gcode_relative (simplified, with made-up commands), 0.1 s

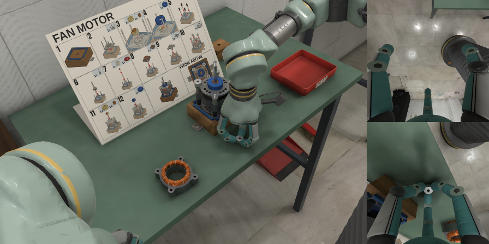R 489 -200 17, 0 0 -100, 6 100 0, 14, tips 0 -14 145, 13 8 146, -13 8 145. L 539 290 231, 0 0 -100, 0 -100 0, 142, tips 0 82 147, 71 -41 147, -71 -41 147. Base. Camera 377 362 676, 29 -63 -72, -93 -35 -7

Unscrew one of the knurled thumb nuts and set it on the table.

T1 G91 G1 X0.0 Y0.0 Z0.0 A0.0 B0.0 C0.0 S0.4
T1 M100 (thumb) 0.0 -1.7 0.8
T1 M100 (index) 2.8 1.4 1.1
T1 M100 (middle) -2.1 1.6 1.5
